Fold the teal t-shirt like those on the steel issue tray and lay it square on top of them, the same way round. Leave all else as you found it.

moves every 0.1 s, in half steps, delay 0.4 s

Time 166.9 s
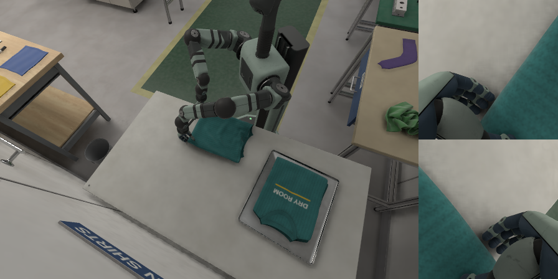C563 R477757428546587481420550534048t513509604i518570605m503570605r489570602e470663480 L455756380544587476576450459048t513491605i518430606m503431605r490430602e509665367

R501500503
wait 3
R506498500 L506500500
R511498498 L510500497
R515498495 L514498496
R517500493 L517498493
R519500494 L519498494
R520500492 L519498494
R520500492e500510489 L517498493
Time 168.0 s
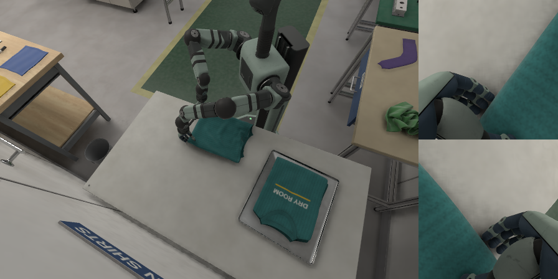C563 R479757427546587481420550534048t513509604i518570605m503570605r489570602e471663479 L456757380544587476576450459048t513491605i518430606m503431605r490430602e510664366

R519500494 L517498493
R514500496 L515498495
R511498498 L511498498
R507498498
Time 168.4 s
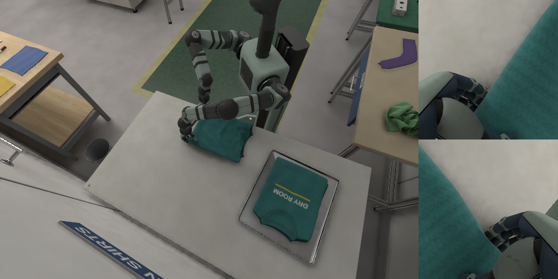C563 R482757426546587481420550534048t513509604i518570605m503570605r489570602e471663477 L459756378544587476576450459048t513491605i518430606m503431605r490430602e511663364

L504498501
hold
hold
R501500503501500503500t500503500i500498500m500498500r500498500 L501500503501500503500t500498500i500501500m500502500r500502500e499508496
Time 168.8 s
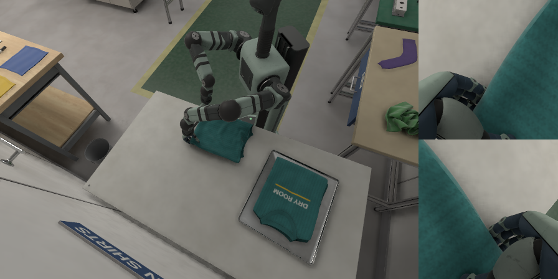C563 R485757424546587481420550534048t513509604i518570605m503570605r489570602e472664475 L462756377544587476576450459048t513491605i518430606m503430605r490430602e513662361

R499500502t500506500i500495500m500495500r500495500 L499500502t500495500i500504500m500505500r500505500e501512492
R499500502501500503500 L499500502501500503500e500510494
R499500504501502504500t500505500i500495500m500495500r500495500 L499500502501500503500t500495500i500505500m500505500r500505500e501504496
R499500504501500504500t500504500i500495500m500495500r500495500 L501500504502500505500t500496500i500505500m500505500r500505500
R499500504501500504500t500504500i500495500m500495500r500495500 L499500504t500496500i500506500m500505500r500505500
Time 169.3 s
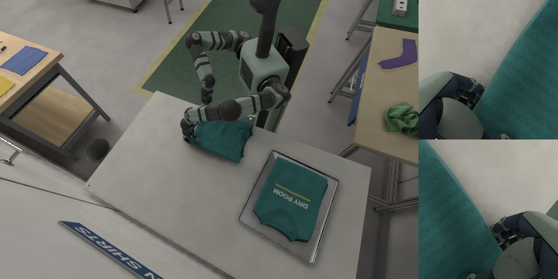C563 R485758424545587481420549534046t513510604i518569605m503569605r489570602e472664475 L462757377543587477577451459047t513490605i518431606m503431605r490431602e514663360

R499500502501500504500t500504500i500495500m500495500r500494500 L499500504501500503500t500496500i500506500m500505500r500505500
R499502502503500503500t500504500i500495500m500495500r500494500 L499500504501500503500t500496500i500507500m500505500r500506500
R497500503503500503500t500504500i500495500m500495500r500494500 L499500502502500505500t500495500i500507500m500505500r500506500
R499500504501500504500t500504500i500495500m500495500r500494500 L501502503t500495500i500507500m500505500r500506500
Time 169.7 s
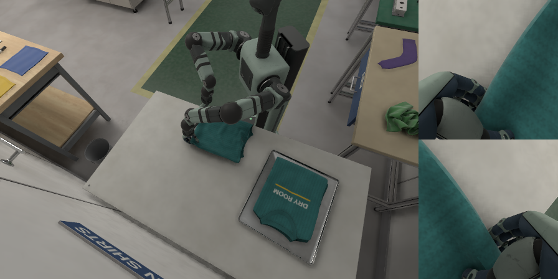C563 R484758425543588482419547534035t513515604i518563605m503563605r489564602e472664474 L461757377541588478578453458037t513485605i518436606m503437605r490436602e514664359

R499500504501500504500t500505500i500495500m500495500r500494500 L501500503501500503500t500494500i500507500m500505500r500506500
R499502504t500505500i500495500m500495500r500494500 L499500504501500503500t500494500i500507500m500505500r500506500
Rt499505500i500495500m500495500r500494500 Lt500494499i500508499m500506499r500506500
Rt499506500i500494500m500495500r500494499 Lt500493499i500508499m500506499r500506500
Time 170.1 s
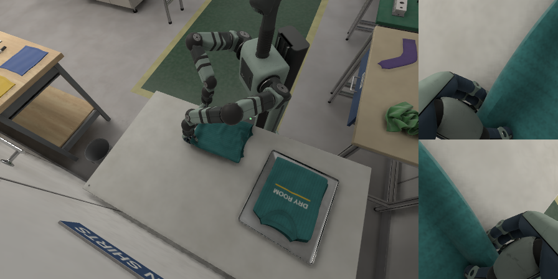C563 R483758425541590483418544535025t513519605i518557605m503557605r489557603e473664473 L461757377539590479579456458026t513481605i518443606m503443605r490443602e515664358

Rt500506500i500494500m500495500r500494499 Lt500493499i500508499m500505500r500506500
Rt500507500i500493500m500495500r500494500 Li500507499m500504500r500506499
Rt500509499i500492499m500494500r500495500 Lt500498499i500508498m500505500r500507499
Rt500505499i500491499m500494500r500494500 Li500503499m500505500r500506499
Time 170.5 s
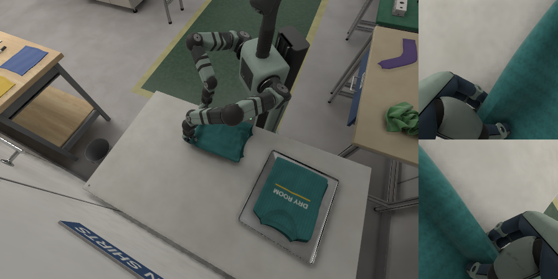C563 R483759425539590483417543535015t513524605i518552606m503551605r489549603e473664472 L460758378538591480580457457014t513477605i518452606m503450605r489451603e515664357

Ri500491497m500493499r501494499 Lm500505500
Ri499491497m500492498 Lm500505500
Rt501521494i498491497m501495497 Lt500492499i499504499m500502500
Rt504537486i498485493m501492495 Lt502476493i498512495m501504497
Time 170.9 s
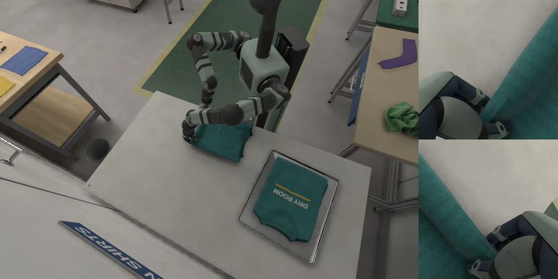C563 R483759425539590483417543535009t513525606i518547607m503546606r489543603e473664472 L460757378538591480580457457010t513478605i518457606m503455605r489458602e515664357

Rt506548475i497479488m502489493 Lt504463485i497520490m501508495
Rt506547474i498477487 Lt505458478i498524486m501510493
Rr500498499
Lt505459478i497523486m502510494
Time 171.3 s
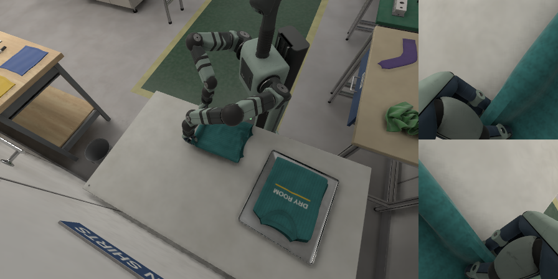C563 R483759425539590483417543535006t512523606i517541605m503541606r490540603e473664472 L460758378538590480580457457008t513479605i518458605m503459606r489461602e515664357

Rm503488493 Lm501511494
R501500503
R501494503501500503500 L502494501
R501486503i497476486 L504486501501500503500m502512494
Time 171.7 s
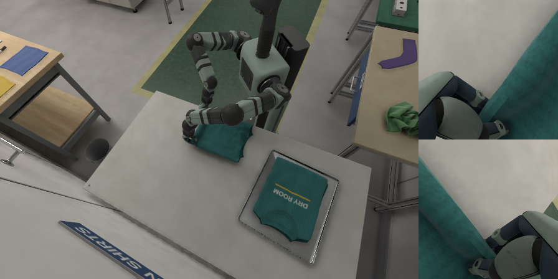C563 R483758425539590483417543535004t512526606i518543606m502542606r489541603e473664472 L460757378538590480580457457004t513476605i518459605m504460604r489461602e515664357

R504472501501500503500e511474500 L504472499t505459478
R506458500501500503500e522456499 L504456499501500503500
R509444499501500504500e527450501 L506442500501500504500m502512493
R511436500501500504500 L509436499502500505500
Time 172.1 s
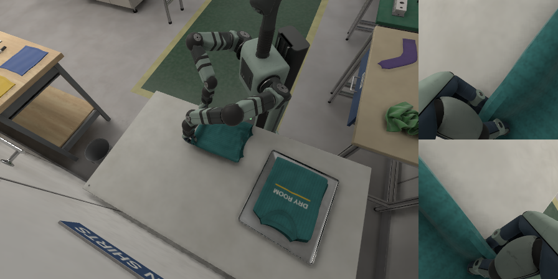C563 R483758425539591484416542535004t512526606i518543606m502542606r489541603e474663472 L460757378537591480580457457004t513475605i518459605m503460605r489461602e516663357

R511434498502500505500e535446504 L510434497502500505500
R512434496504500508500e543442498 L513434494504500506500
R517436495503500510500e544448494 L515434493506500508500
R521436495505500510500e551450493 L517434493505500510500
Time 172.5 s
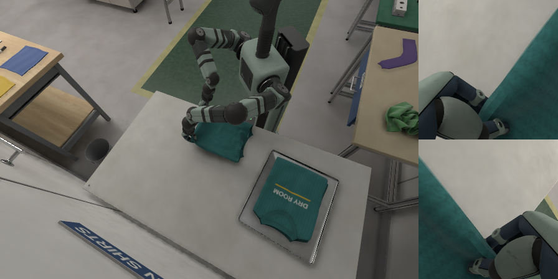C563 R484748425536592484415539536004t512526606i518543606m502542606r489541603e479653473 L461747377535592481581460457004t514475605i518459605m503460606r489461602e521657355

R522436493506500513500e563448490 L520436492504500512500
R524436492506500513500e563454490 L522436491506500513500
R526436492504500512500e560462493 L524436492506500513500
R524438492504500512500e570460495 L524436492507500511500
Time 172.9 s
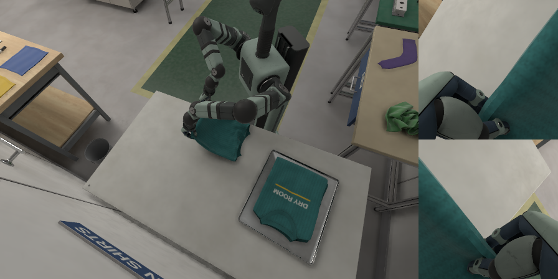C563 R487734424531594487413533537004t512526606i518543606m502542606r489541603e489640472 L464733376530594484583467455003t514475605i518459605m503460606r489461602e531650351

R524438492506500513500e574464494 L522436491507500511500
R524438492506500513500e566472493 L522438491506500513500
R524442493505500510500 L522444493505498510500
R521450495505500510500 L519450494506500508500
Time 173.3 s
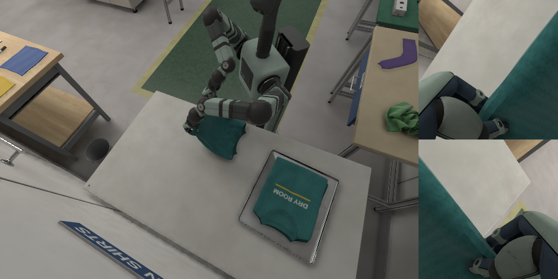C563 R491722422523597490411525538004t512526606i518543606m502542606r489541603e500633471 L468721374521597488585476454003t514475605i518458605m503460606r489461602e540647347

R514464496504500508500 L514462496504500508500
R509476499501500504500 L509474499
R504488501 L504486501
R501496504499500502500
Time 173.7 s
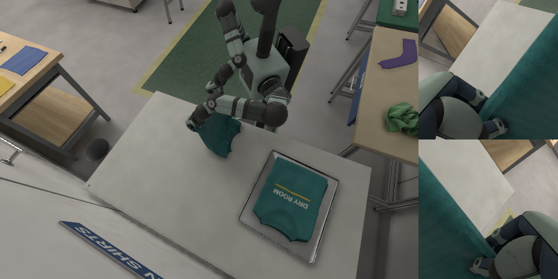C563 R496708419513599495409514539004t512527606i518544606m502543606r489541603e517625469 L473707371512599494587486454003t514475605i518458605m503459606r489461602e554645343

hold
hold
hold
hold
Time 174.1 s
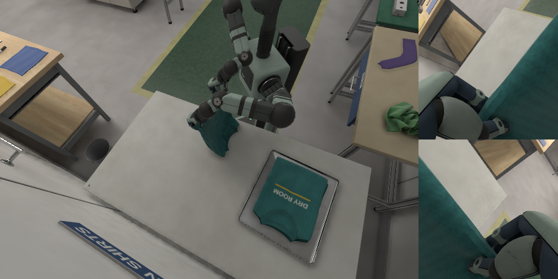C563 R497704418510599496409511539004t512527606i518544606m502543606r489542603e520625469 L474703371510599495588489453003t514475605i518458605m503459606r489461602e556645342

hold
hold
hold
hold
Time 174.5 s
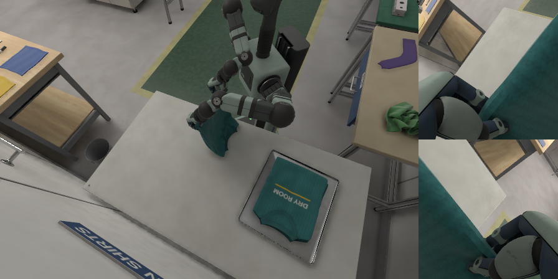C563 R497704418509599496409510539004t512527606i518544606m502543606r489542603e520625469 L474703371510599495588489453003t514475605i518458605m503459606r489461602e556645342

hold
R501496503 L501496503
R501488503e501490498 L501488503e499494496
R501476503e499478497 L501474503e499482496
R503464503e499466497 L501464503e501468498
R503454503e503460499 L501454503e500460500
R501446504e506456502 L501446503e501454503
